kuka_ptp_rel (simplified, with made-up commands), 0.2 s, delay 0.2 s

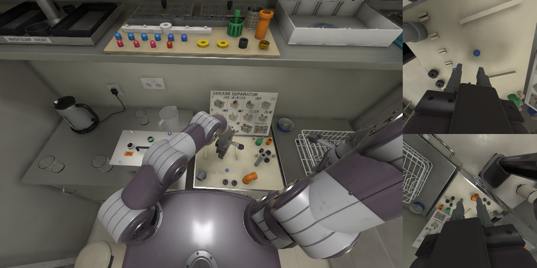R joints 53 -7 23 123 0 41 78, 216 -400 358, 0 0 -100, -75 66 0, 31. L joints -38 68 19 63 4 31 96, 434 -113 65, -2 -3 -100, 88 -47 0, 37. Torso joints 942. Base. Camera 12 -1 906, 55 2 -83, 3 -100 0

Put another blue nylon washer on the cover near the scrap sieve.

R: PTP_REL {A1 0.00, A2 0.06, A3 0.00, A4 -0.06, A5 0.00, A6 0.01, A7 0.00}
L: PTP_REL {A1 -2.69, A2 -2.81, A3 1.10, A4 2.74, A5 -0.14, A6 -1.06, A7 10.81}
